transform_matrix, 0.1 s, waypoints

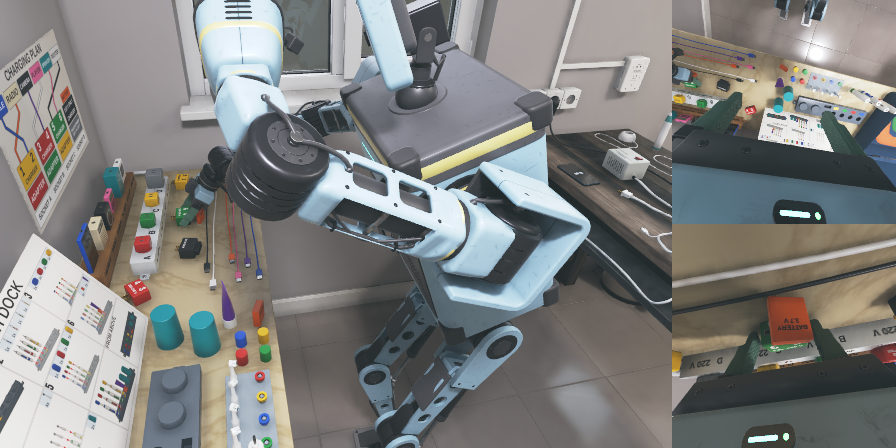R 563 -478 820, 64 3 -77, -4 100 0, 70. L 365 -36 1264, 0 0 -100, 0 100 0, 110. Base. Camera 393 699 1580, -20 -79 -58, -97 23 2
right matrix: -0.769 -0.037 0.638 0.563 -0.026 0.999 0.027 -0.478 -0.638 0.004 -0.770 0.820; gripper: 0.070
left matrix: -1.000 0.001 0.002 0.365 0.001 1.000 -0.002 -0.036 -0.002 -0.002 -1.000 1.264; gripper: 0.110
base: 0.000 0.000 0.000

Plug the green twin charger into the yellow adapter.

right gripper: 0.026
left matrix: -1.000 0.000 0.001 0.365 0.000 1.000 -0.001 -0.036 -0.001 -0.001 -1.000 1.264
base: 0.000 0.001 0.000
